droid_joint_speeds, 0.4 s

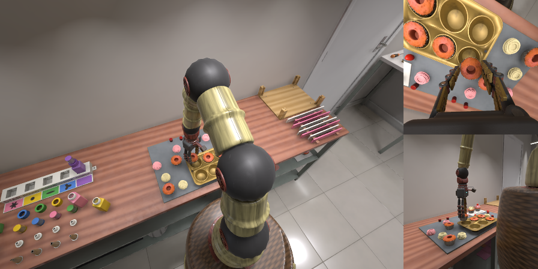R joints 18 20 44 95 1 20 -32, 490 -146 107, 0 1 -100, -21 98 1, 59. Torso joints 422. Camera 36 144 1045, 47 -37 -80, -61 -79 0

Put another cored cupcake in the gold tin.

[0.06, 0.01, 0.04, 0.02, 0.00, -0.07, -0.06, 0.55, 0.000]
